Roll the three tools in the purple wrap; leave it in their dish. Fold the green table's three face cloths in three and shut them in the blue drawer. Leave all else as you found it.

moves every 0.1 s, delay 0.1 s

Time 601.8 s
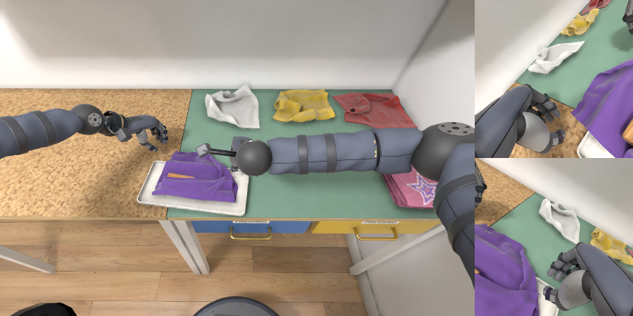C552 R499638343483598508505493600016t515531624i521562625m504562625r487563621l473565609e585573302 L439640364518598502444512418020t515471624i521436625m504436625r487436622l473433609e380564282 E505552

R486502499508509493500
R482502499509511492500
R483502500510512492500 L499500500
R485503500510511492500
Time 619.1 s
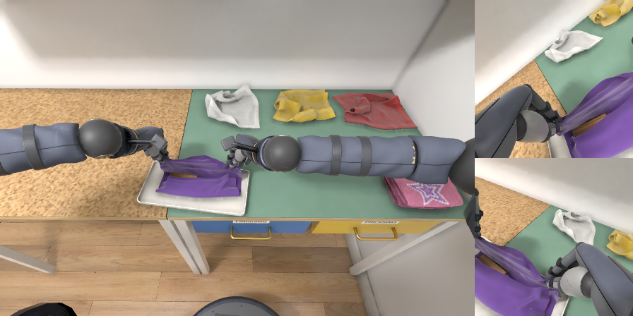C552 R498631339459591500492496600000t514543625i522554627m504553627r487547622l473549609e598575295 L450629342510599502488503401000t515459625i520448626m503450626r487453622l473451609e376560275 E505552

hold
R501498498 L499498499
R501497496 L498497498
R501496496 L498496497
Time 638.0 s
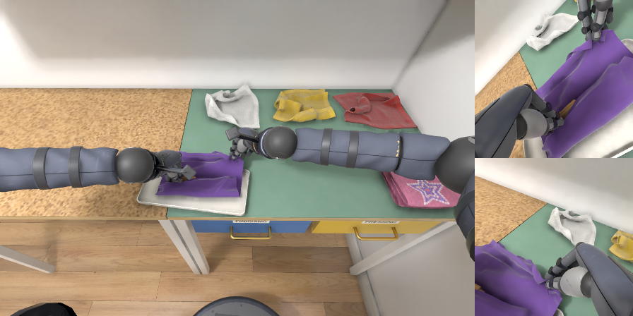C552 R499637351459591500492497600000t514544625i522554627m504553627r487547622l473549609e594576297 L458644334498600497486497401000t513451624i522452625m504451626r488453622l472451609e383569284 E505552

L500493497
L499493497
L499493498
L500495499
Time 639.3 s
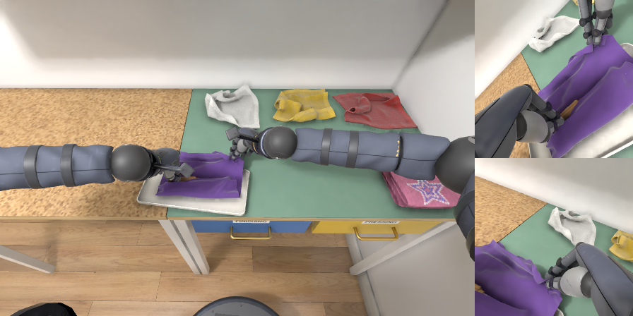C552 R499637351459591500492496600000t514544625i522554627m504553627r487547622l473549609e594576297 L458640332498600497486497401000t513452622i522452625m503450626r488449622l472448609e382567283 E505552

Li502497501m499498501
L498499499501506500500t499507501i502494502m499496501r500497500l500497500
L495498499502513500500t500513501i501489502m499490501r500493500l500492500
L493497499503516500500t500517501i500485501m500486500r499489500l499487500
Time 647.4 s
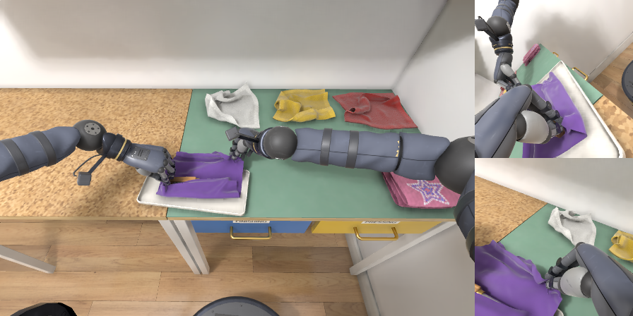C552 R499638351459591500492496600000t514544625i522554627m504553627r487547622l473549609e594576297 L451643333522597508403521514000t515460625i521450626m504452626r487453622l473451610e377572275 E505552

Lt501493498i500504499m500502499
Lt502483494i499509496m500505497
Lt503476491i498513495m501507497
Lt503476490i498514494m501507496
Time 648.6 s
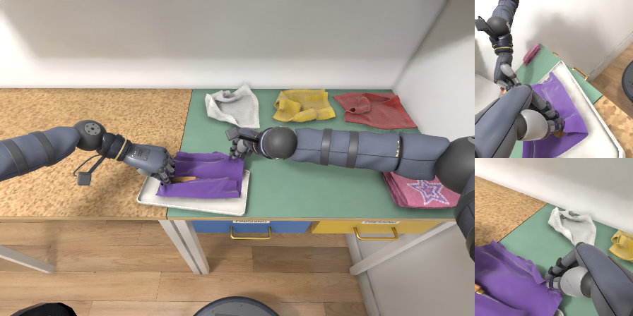C552 R499638351459591500492496600000t514544625i522554627m504553627r487547622l473549609e594576297 L451643333522597508403521514000t514456625i521449626m504453626r487453622l473451610e377572275 E505552

L502489502500496503500t501512499i501489500m500488500r499485501l499486500
L501493501499493503500t501514499i501488500m500485500r500484500l500484500
L500496500498488502500t500516500i501486500m500488499l501490500
L499498499498484502500i500492500m500492500r501493499l501492500
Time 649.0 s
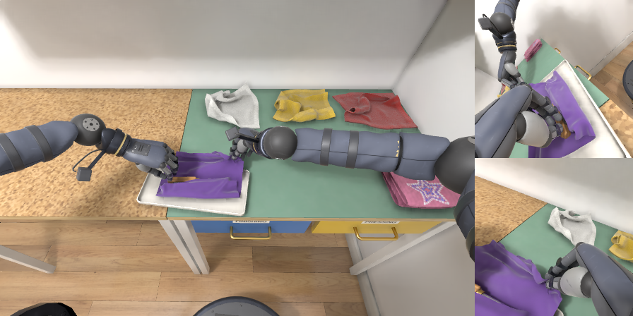C552 R499638351459591500492497600000t514544625i522554627m504553627r487547622l473549609e594576297 L451639333516598509401516505013t515467624i521438626m504439626r487437622l472436610e376569273 E505552

L498499498498483502500
L498498498498483502500e494489492
L497499498498483503500m500499500
L497499498498483503500
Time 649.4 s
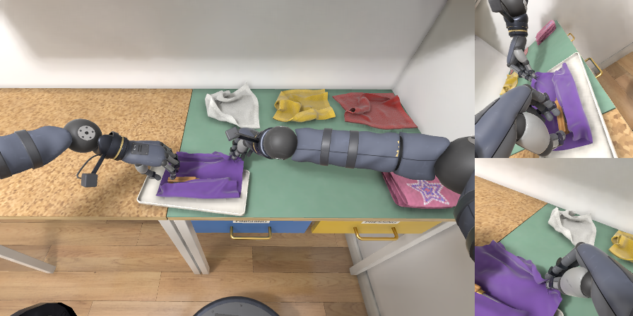C552 R500638352459591500491496600000t514544625i522554627m504553627r487547622l473549609e594576297 L450639333512599509402513483025t515473624i521433626m504433626r488432621l472430610e374566270 E505552

L497500498498483502500
L497499498498483502500
L497499498498483502500
L498499498498482502500
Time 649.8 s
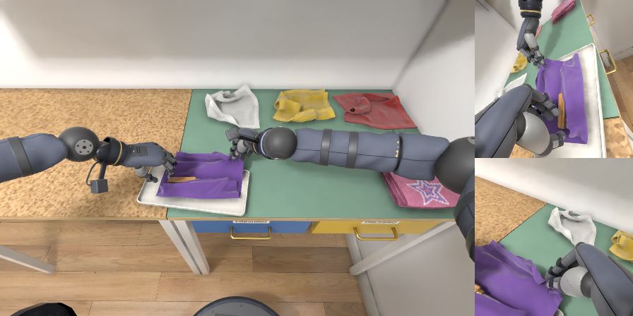C552 R500638351459591500492497600000t514544625i522554627m504553627r487547622l473549609e594576297 L449639332506600508410509458026t514474624i521433626m504433625r488432621l472430610e372564267 E505552

L498500498498482502500
L499500499498482502500
L498500499498482501500
L499500500499483500500
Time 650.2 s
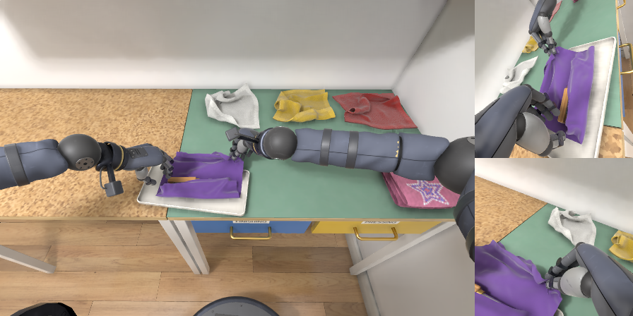C552 R499638351459591500491496600000t514544625i522554627m504553627r487547622l473549609e594576297 L448638331501600506424505436026t514474624i521433626m504433625r488432621l472430610e371563266 E505552

L498501499499483500500
L498501499499482500500
L499502499499482499500
L499502499499482499500
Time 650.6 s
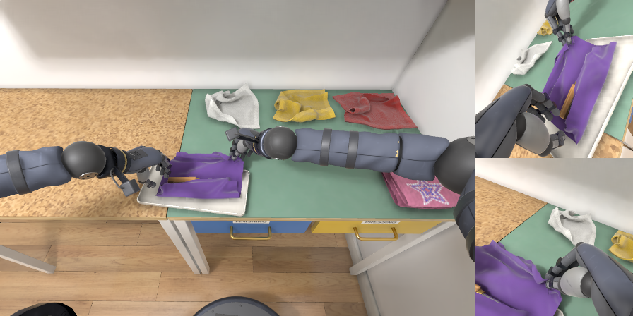C552 R499638351459591500491496600000t514544625i522554627m504553627r487547622l473549609e594576297 L447639331500600504446503416026t514474624i521433626m504433625r488432621l472430610e371565265 E505552

L499502500499482500500
L500502500499482500500e504502509
L500503500499483499500
L499503500499484499500
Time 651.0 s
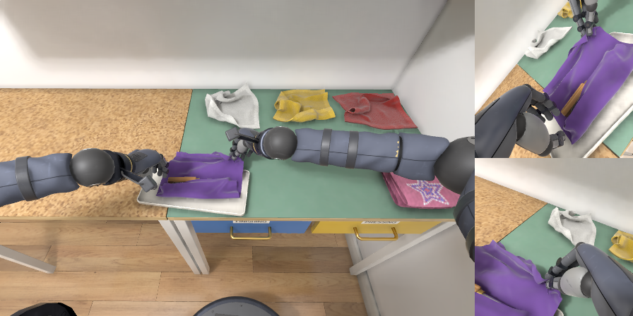C552 R499638351459591500492496600000t514544625i522554627m504553627r487547622l473549609e594576297 L446640331500600503470502404026t514474624i521433626m504433625r488432621l472430610e373567268 E505552

L500504498499488500500
L500504499499492500500
L500506499
L500507500
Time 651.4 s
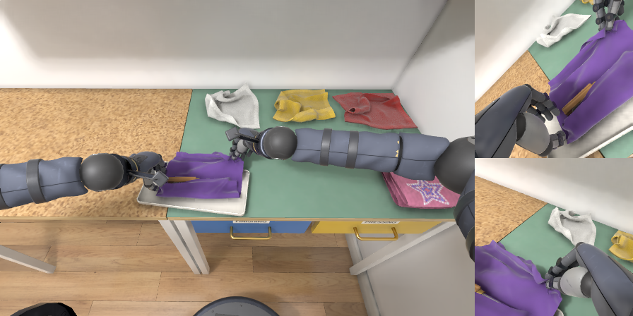C552 R499638351459591500492496600000t514544625i522554627m504553627r487547622l473549609e594576297 L446642330500600501486501401026t514474624i521433626m504433625r488432621l472430610e374569269 E505552

L500508499
L500508499
L500506500
L500502500
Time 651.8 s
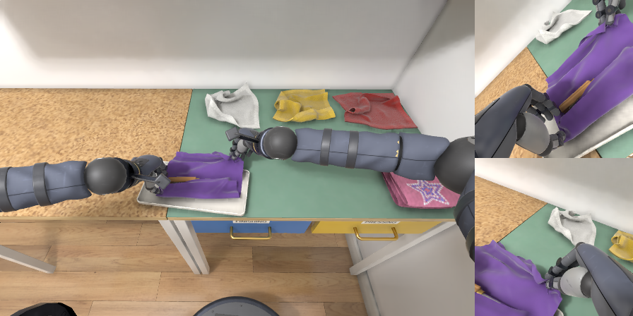C552 R499638351459591500492496600000t514544625i522554627m504553627r487547622l473549609e594576297 L446645330500600501486501401026t514474624i521433626m504433625r488432621l472430610e374571270 E505552

hold
hold
L499500501498500500500
L498501501495500500500
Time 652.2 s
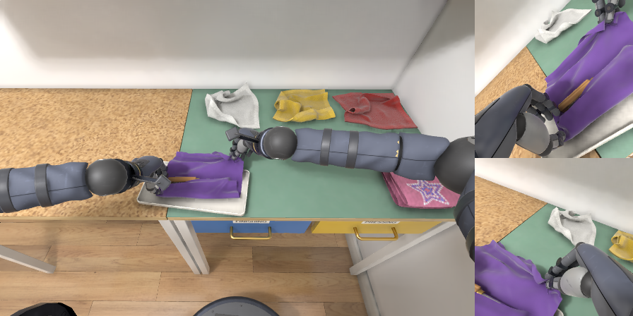C552 R499638352459591500492496600000t514544625i522554627m504553627r487547622l473549609e594576297 L446645330500600500486500401026t514474624i521433626m504433625r488432621l472430610e374570270 E505552

L498501501495500500500
L498502501495500500500
L499502501496500500500
L500502501497500500500
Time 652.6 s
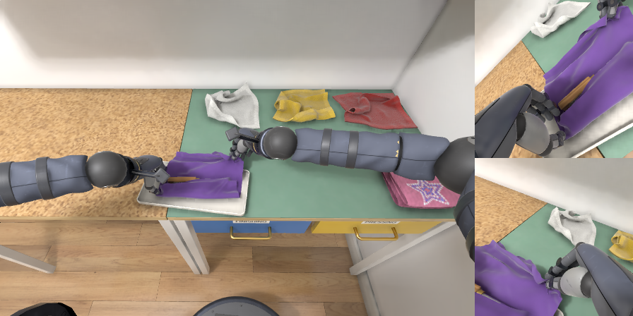C552 R499638351459591500492496600000t514544625i522554627m504553627r487547622l473549609e594576297 L445646330500600493486493401026t514474624i521433626m504433625r488432621l472430610e375570271 E505552

L500503500
L500504500499500500500
hold
hold
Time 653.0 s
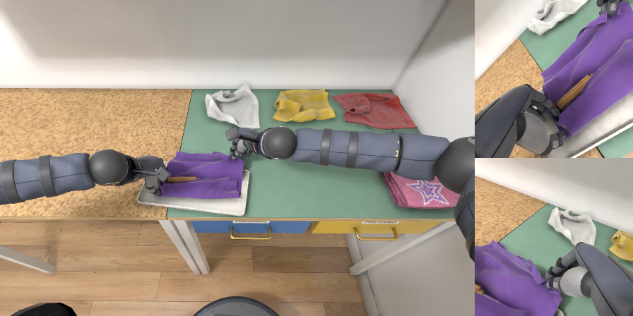C552 R499638351459591500492496600000t514544625i522554627m504553627r487547622l473549609e594576297 L445647330500600490486490401026t514474624i521433626m504433625r488432621l472430610e375570272 E505552

hold
Lt501496501i500506500m500505500r500504500l500505500
hold
Lt500496500i500506500m500505500r500504500l500506499
Lt500494500i500506500m500505500r500504500l500506499
Li500506500m500505500r500504500l500506500
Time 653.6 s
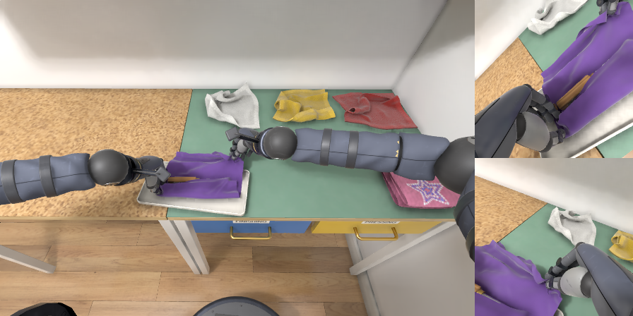C552 R499638351459591500492496600000t514544625i522554627m504553627r487547622l473549609e594576297 L445647330500600490486490401016t515470625i521439626m504438626r488436621l472436609e375570272 E505552

Lt500495500i500507500m500506500r500504500
Lt500495500i500507500m500506500r500504500l500505500
Lt500495500i500507499m500506500r500504500l500506500
Lt500495500i500507498m500506500r500504500l500505500
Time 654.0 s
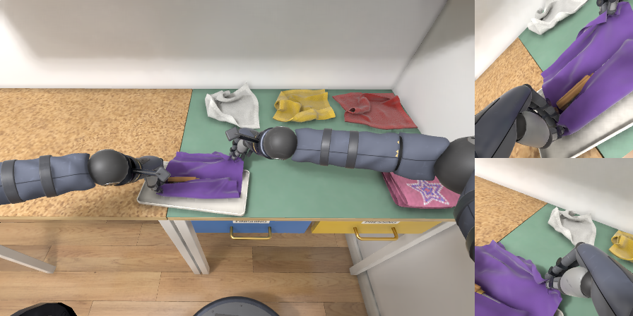C552 R499638351459591500492496600000t514544625i522554627m504553627r487547622l473549609e594576297 L445647330500600490486490401002t515463625i521447626m504446626r488442621l472443609e375570272 E505552

Lt500494499m500506499r500504500l501505500
Lt500492499m500505499r500504500l501505500
Lt501493499i499502499m500501499r500506500
Lt501488496i499506498m500501499r500507500
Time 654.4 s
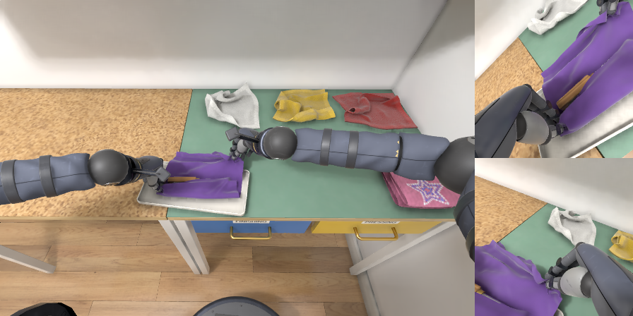C552 R499638351459591500492496600000t514544625i522554627m504553627r487547622l473549609e594576297 L445647330500600490486490401000t514462625i522449626m504452625r488446621l472449609e375570272 E505552

Lt502481493i498512496m500504498
Lt503477490i498515494m501505497
Lm501505498
hold
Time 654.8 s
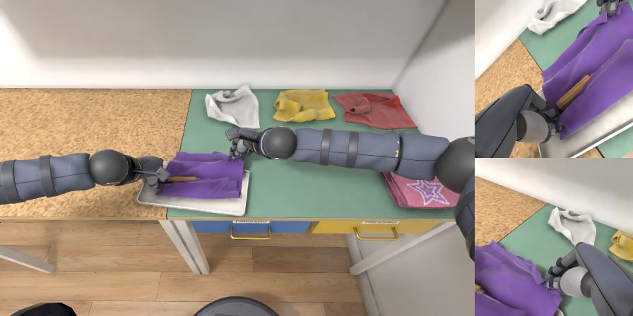C552 R499638351459591500492496600000t514544625i522554627m504553627r487547622l473549609e594576297 L445647330500600490486490401000t514458624i522447626m504452625r488453621l473451609e375570272 E505552

L501500499
hold
L502499499
L502499499
L503499499
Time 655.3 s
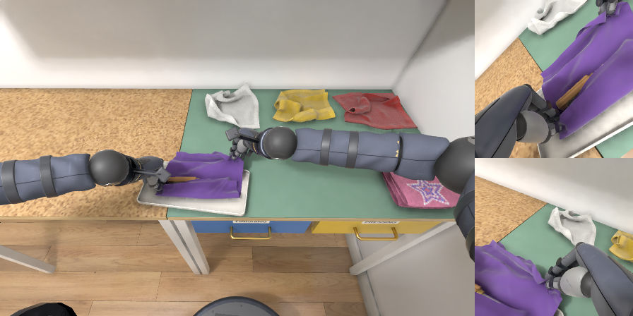C552 R499638351459591500492496600000t514544625i522554627m504553627r487547622l473549609e594576297 L446647330500600490486490401000t514458624i522447626m504452625r488453621l473451609e375570272 E505552

L502499499
L501499499
L501500499
hold
